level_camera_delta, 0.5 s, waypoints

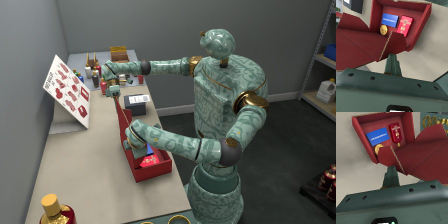R -238 665 1002, 20 82 -54, 22 -57 -79, 0. L -132 666 734, -21 81 55, 38 58 -72, 0. Base. Camera 875, 0 56 83, 100 -1 0

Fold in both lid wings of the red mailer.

R568527521499500500500 L565526529500500500501 B500500500
